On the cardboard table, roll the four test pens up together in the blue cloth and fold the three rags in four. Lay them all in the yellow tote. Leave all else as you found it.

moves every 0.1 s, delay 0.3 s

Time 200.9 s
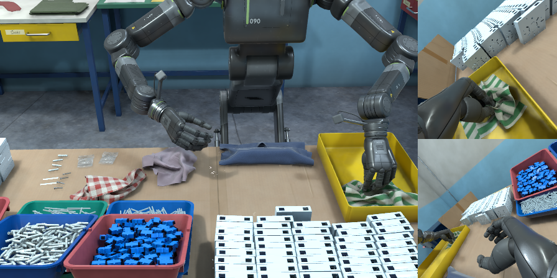C532 R495663524594534501501500400041t515519624i521574625m504574625r487575622l472577610e422635619 L607693496500600500499500600000t514461625i523451625m504450626r487453622l472451609e650631585

L503465504497500500500e512485502
L503465503497500500500
L502464503497500500500
L502464504497500500500
L501464505497500500500
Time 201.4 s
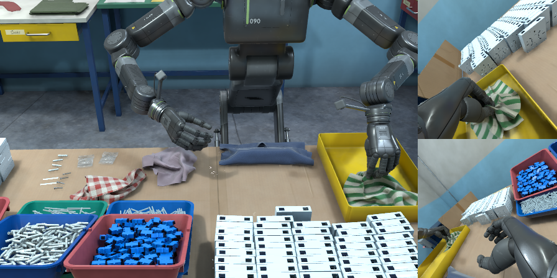C532 R495663524594534501501500400041t515519624i521574625m504574625r487575622l472577610e422635619 L608678496500600495499505600000t514461625i523451625m504450626r487453622l472451609e656625586

L501464506497501502500
L499466507496503504500
L500465508495503504500
L499465509495503505500
L499465510495503505500e513486510
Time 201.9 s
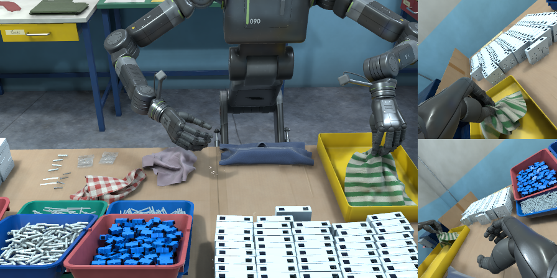C532 R495663524594534501501500400041t515519624i521574625m504574625r487575622l472577610e422635619 L608659498497599489500511599000t514461625i523451625m504450626r487453622l472451609e660620588

L498466510495504505500
L498465509495504506500
L498467509495504506500
L496468509495504506500
L492469510495504506500
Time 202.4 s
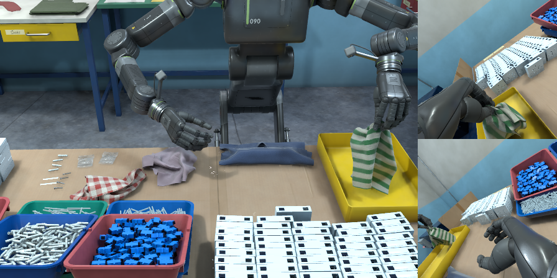C532 R495663524594534501501500400041t515519624i521574625m504574625r487575622l472577610e422635619 L607641502488597480505520598000t514461625i523451625m504450626r487453622l472451609e666614593

L486473510497506507500
L481477510499507509500
L477479509499508510500
L475479509499508510500
L475480509499508510500
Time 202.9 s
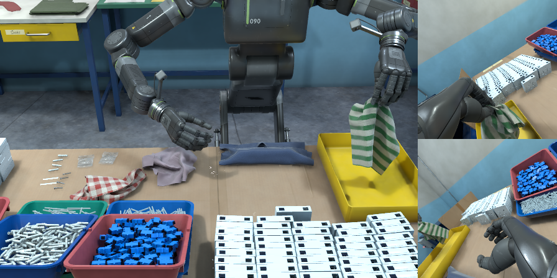C532 R495663524594534501501500400041t515519624i521574625m504574625r487575622l472577610e422635619 L602628506476594476510527596000t514461625i523451625m504450626r487453622l472451609e669611596

L474480510499508510500
L475481510499508510500
L475481509499508510500
L475483508499508509500
L472484507499508509500e493501491
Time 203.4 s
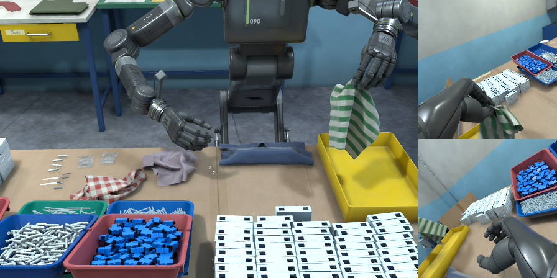C532 R495663524594534501501500400041t515519624i521574625m504574625r487575622l472577610e422635619 L587617512455587480519531593000t514461625i523451625m504450626r487453622l472451609e667612594

L471489506500507508500e491501489
L469492504501506508500
L468495503502506507500
L467495503502507507500
L467496503502507507500
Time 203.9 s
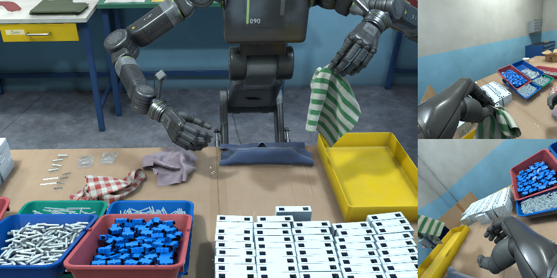C532 R495663524594534501501500400041t515519624i521574625m504574625r487575622l472577610e422635619 L574610515441580486525534590000t513461625i523451625m504450626r487453622l472451609e663613589

L470496503502506507500
L481497502
L493498502500501502500
hold
hold
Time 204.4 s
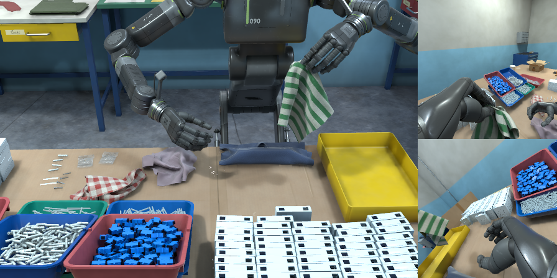C532 R495663524594534501501500400041t515519624i521574625m504574625r487575622l472577610e422635619 L557608517431572496531534589000t513461625i523451625m504450626r487453622l472451609e655616581

L501499501
hold
hold
hold
hold
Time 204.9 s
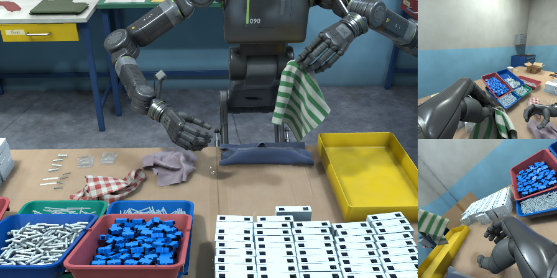C532 R495663524594534501501500400041t515519624i521574625m504574625r487575622l472577610e422635619 L556608517431572496531535589000t513461625i523451625m504450626r487453622l472451609e655616581

hold
hold
hold
hold
hold
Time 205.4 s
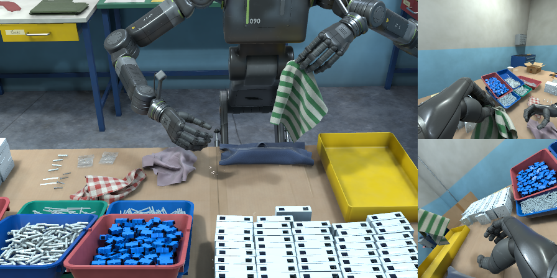C532 R495663524594534501501500400041t515519624i521574625m504574625r487575622l472577610e422635619 L556608517431572496531535589000t513461625i523451625m504450626r487453622l472451609e655616581

hold
hold
hold
hold
hold
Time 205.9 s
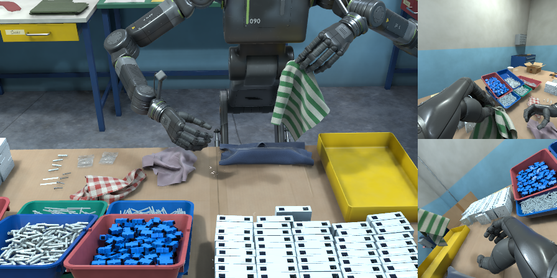C532 R495663524594534501501500400041t515519624i521574625m504574625r487575622l472577610e422635619 L556608517431572496531535589000t513461625i523451625m504450626r487453622l472451609e655616581

hold
hold
hold
hold
hold
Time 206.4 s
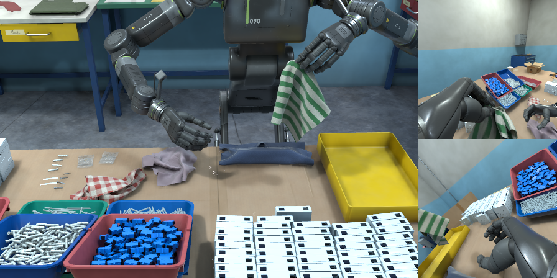C532 R495663524594534501501500400041t515519624i521574625m504574625r487575622l472577610e422635619 L556608517431572496531535589000t513461625i523451625m504450626r487453622l472451609e655616581

hold
hold
hold
hold
hold
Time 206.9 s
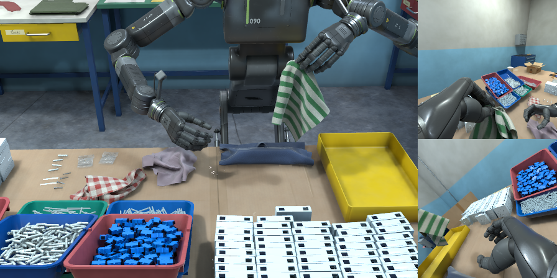C532 R495663524594534501501500400041t515519624i521574625m504574625r487575622l472577610e422635619 L556608517431572496531535589000t513461625i523451625m504450626r487453622l472451609e655616581

hold
hold
hold
hold
hold
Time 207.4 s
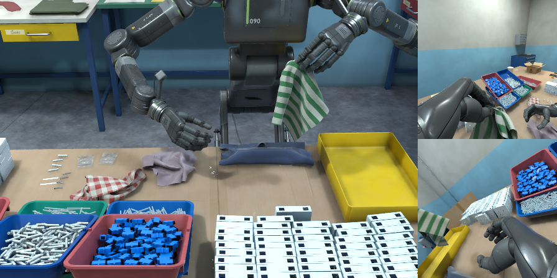C532 R495663524594534501501500400041t515519624i521574625m504574625r487575622l472577610e422635619 L556608517431572496531535589000t513461625i523451625m504450626r487453622l472451609e655616581

hold
hold
R501499501m500501500r500501500l500501500 L500498501
R502500501499502495500t500498500i500502500m500503500r500503500l500502500 L495494499500497500500
R503501501499504490500 L489489496500494500500
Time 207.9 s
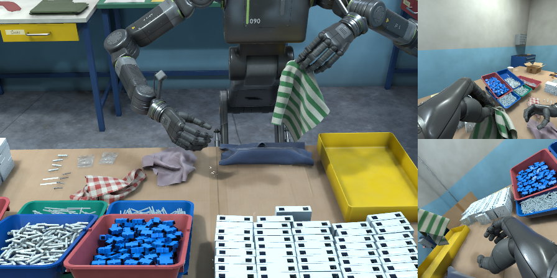C532 R495663524594534501501500400041t515519624i521574625m504574625r487575622l472577610e422635619 L556608517431572496531535589000t513461625i523451625m504450626r487453622l472451609e655616581

R503502502500505487500t500498500i500502500 L485486495500493500500
R503501501499505487500 L484486495500492500500
R504501501499505487500e519530514 L484486495500492500500
R504501501499505487500e523532515 L485486495500492500500
R504501501500505488500e526531515 L486486495500493500500
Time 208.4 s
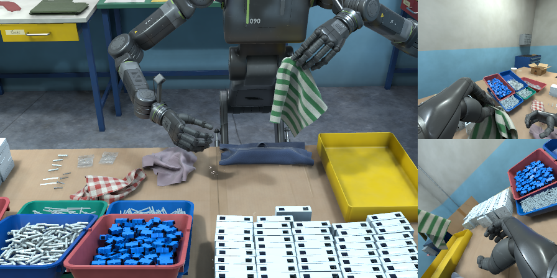C532 R496663523598521496496499400045t515517624i521576625m504577625r487577622l472579610e427643623 L551604515431572491524534591000t513461625i523451625m504450626r487453622l472451609e650614576

R506501500499505488500e527528512 L486488496500493500500
R509501498498506488500e531528509 L486490496500493500500
R512500496498506488500e535528507 L486493496500494500500
R513499494498506488500 L486493496499495500500
R513499494497506488500 L486495496499495500500
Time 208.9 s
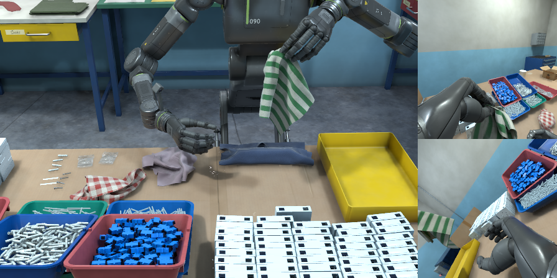C532 R498664523599499487487499401045t515517624i521577625m504577625r487578622l472579610e440659629 L543598511433572482512534593000t513461625i523451625m504450626r487453622l472451609e640611570

R513499494497506488500 L487494496500495500500
R514499494497506488500 L487494496500495501500
R514499494497506487500e545517500 L486494497500495500500
R514499494497505488500e545515499 L486495497500495500500
R515498494498505489500 L488494497500496500500
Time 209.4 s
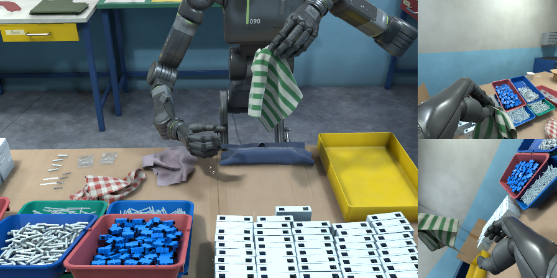C532 R505663519594475476475498403045t515517624i521577625m504577625r487578622l472579610e459670630 L535595508435572475502534594000t513461625i523451625m504450626r487453622l472451609e632609565

R515496493498505491500 L490495498500496500500
R517492494499503494500 L493496499
R518490495
R519488495 L500499501
R518489495
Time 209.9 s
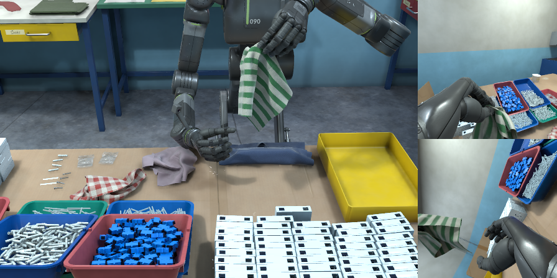C532 R511662515586459470467499406045t515517624i521577625m504577625r487578622l472579610e478675629 L529593506437572471496534594000t513461625i523451625m504450626r487453622l472451609e624607562

R512492497
hold
hold
hold
hold
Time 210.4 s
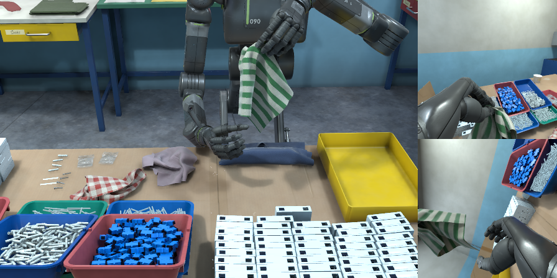C532 R518657512585458470467500406045t515517624i521577625m504577625r487578622l472579610e481675627 L529593506437572471496534594000t513461625i523451625m504450626r487453622l472451609e624607562

hold
hold
hold
hold
R500499501
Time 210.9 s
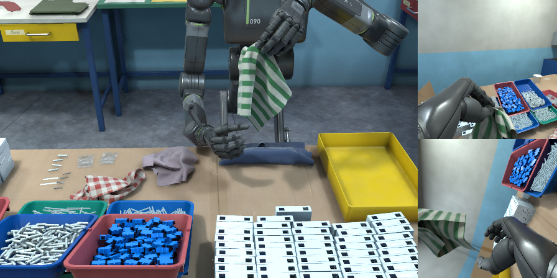C532 R518657512585458470467500406045t515517624i521577625m504577625r487578622l472579610e481675627 L529593506437572471496534594000t513461625i523451625m504450626r487453622l472451609e624607562

hold
hold
hold
hold
hold
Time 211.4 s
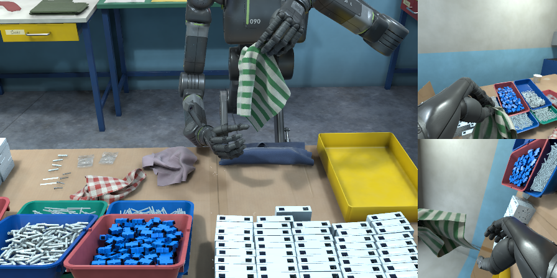C532 R518657512585458470467500406045t515517624i521577625m504577625r487578622l472579610e481675627 L529593506437572471496534594000t513461625i523451625m504450626r487453622l472451609e624607562

hold
hold
hold
hold
hold
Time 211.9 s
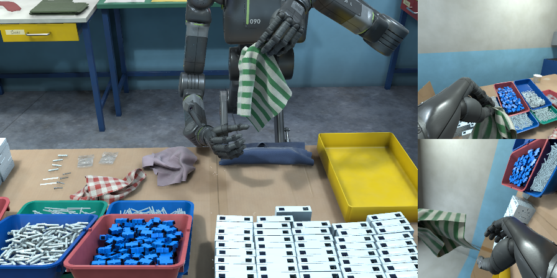C532 R518657512585458470467500406045t515517624i521577625m504577625r487578622l472579610e481675627 L529593506437572471496534594000t513461625i523451625m504450626r487453622l472451609e624607562

hold
hold
hold
hold
hold
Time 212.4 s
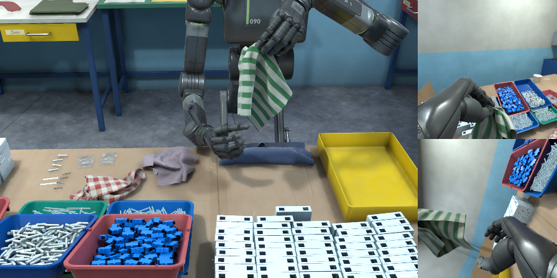C532 R518657512585458470467500406045t515517624i521577625m504577625r487578622l472579610e481675627 L529593506437572471496534594000t513461625i523451625m504450626r487453622l472451609e624607562

hold
hold
R504495500
R509492499
R512489498
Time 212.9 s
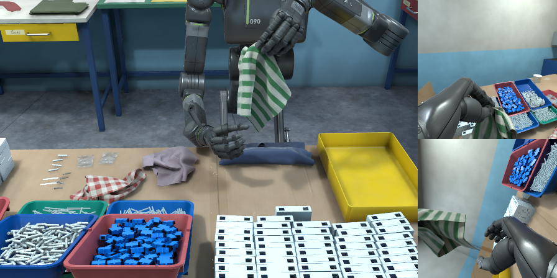C532 R518657512585458470467500406045t515517624i521577625m504577625r487578622l472579610e481675627 L529593506437572471496534594000t513461625i523451625m504450626r487453622l472451609e624607562

R511490498
R511490499
R510490499
R511490499
R511490498
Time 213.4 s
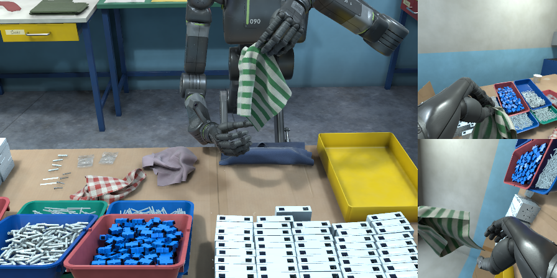C532 R523653511585458470467500406045t515517624i521577625m504577625r487578622l472579610e482675625 L529593506437572471496534594000t513461625i523451625m504450626r487453622l472451609e624607562

R511490498
R509490499
R506493500
hold
hold
